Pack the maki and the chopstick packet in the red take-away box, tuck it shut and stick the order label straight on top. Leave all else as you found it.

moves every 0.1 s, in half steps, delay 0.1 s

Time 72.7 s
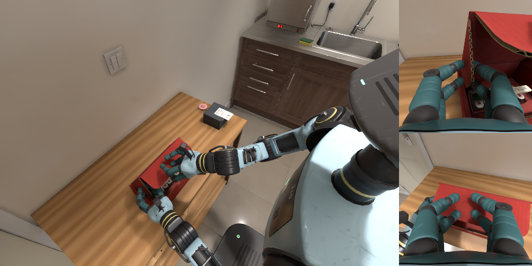C549 R475639337418551525529500596018t518483631i519517631m481518632r481483631e570651365 L452664324430511570571498571012t518515631i519487630m481486630r481514631e544659231

hold
Rm500503500
L503498500
Rm500502500 L517498489497506497500
L538496473496512493500
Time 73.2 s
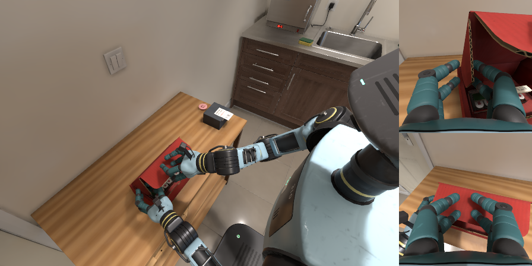C549 R475639337418551525529500596018t518483631i519517631m481518631r481483631e570651365 L452664324430511570571498571019t518518631i519482631m481482631r481518631e544659230

L554496458492522489500
L559496449489530486500
L555496448487536484500
L547498448486542483500
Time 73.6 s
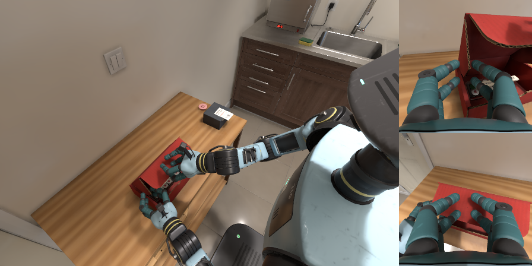C549 R475639337418551525529500596018t518483631i519517631m481518631r481483631e570651365 L460664318439519577578497562019t518518631i519482631m481482631r481518631e538654212

L521498436484544484500
L493498425483544486500
Rm500501500 L455492438479536482500
L424484469473522476500e306334459
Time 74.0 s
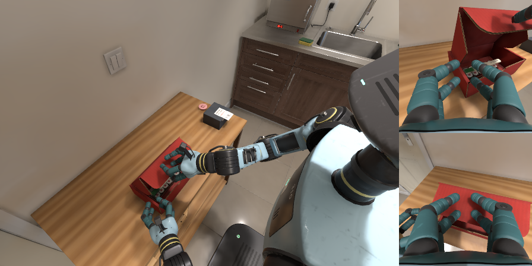C549 R475639337418551525529500596018t518483631i519517631m481518631r481483631e570651365 L463664308461530587590494543019t518518631i519482631m481482631r481518631e513633190

L398474503469506472500e336384514
Rm500499500 L384466528465496470500e375448551
R501500501500500500500 L383454547463492469500
Rm500500501 L390444562465492467500
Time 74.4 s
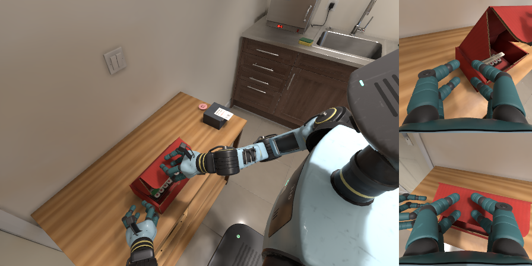C549 R475639337418551525529500596018t518483631i519517631m481518631r481483631e570651365 L447661308470549582590487541019t518518631i519482631m481482631r481518631e490621195

Rm500500501 L401434579466492466500
L412430593466492466500
R501500501 L438438610466492466500
Rm500499500 L466454622466492466500
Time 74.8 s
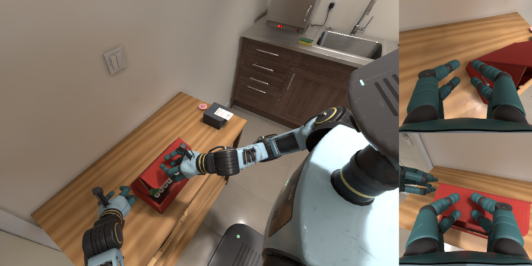C549 R475639337418551525529500596018t518483631i519517631m481518632r481483631e570651365 L431653320479569569585478548019t518518631i519482631m481482631r481518631e477627219

Rm500499500 L506480627466490466500
Rm500499500 L537506627466490466500
L561526623468488467500
L572538617469488466500
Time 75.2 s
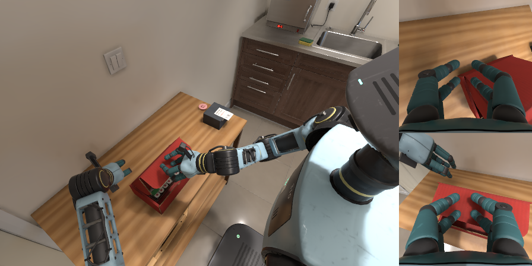C549 R475639337418551525529500596018t518483631i519517631m481517631r481483631e570651365 L431651339492584554578471556019t518518631i519482631m481482631r481518631e471624247

L573540602472490469500
L569540584476492473500
L558538550483494483500
L545536520492496492500
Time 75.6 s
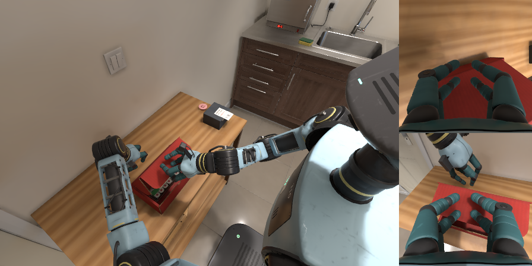C549 R475639337418551525529500596018t518483631i519517631m481517631r481483631e570651365 L442657355505591540569468565019t518518631i519482631m481482631r481518631e474621266

L528526500e504510499
hold
L507506496
hold
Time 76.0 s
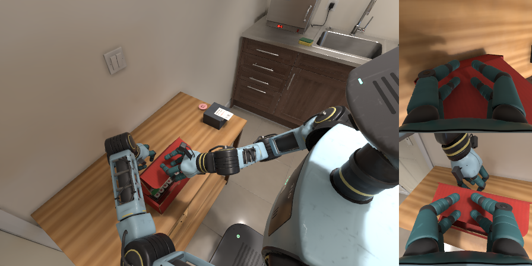C549 R475639337418551525529500596018t518483631i519517631m481517631r481483631e570651365 L447661356506592538568468566019t518518631i519482631m481482631r481518631e475622266

hold
hold
R503506500500502503500 L500500500
R504514501501502507500 L500498500499500499500
R500524506504500516500 L503494500
